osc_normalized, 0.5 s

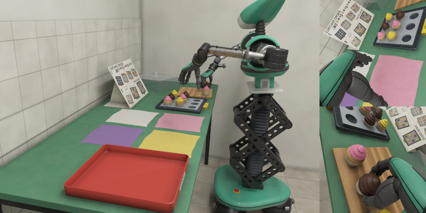R 354 -339 59, 1 -1 -100, 73 69 0, 48, tips 15 13 125, 23 77 126, 7 75 125, -10 41 62, -22 40 56. L 396 370 234, -1 1 -100, -70 72 1, 96, tips 15 12 123, 21 -106 124, 4 -106 125, -13 -107 122, -28 -104 102. Base. Camera 241 1885 585, 20 -93 -30, -98 -22 2

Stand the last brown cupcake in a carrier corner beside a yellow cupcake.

[0.018, 0.143, 0.421, 0.000, 0.000, 0.000, 0.32, 0.000, 0.000, 0.000, 0.000, 0.000, 0.000, 0.000, 0.000, 0.000, 0.000, 0.000, 0.000, 0.000, 0.000, 0.000, 0.000, 0.000, 0.000, 0.000, 0.000, 0.000, -1.00, 0.000, 0.000, 0.000, 0.000, 0.000, 0.000, 0.000, 0.000, 0.000, 0.000, 0.000, 0.000, 0.000, 0.000, 0.000, 0.000, 0.000, 0.000]
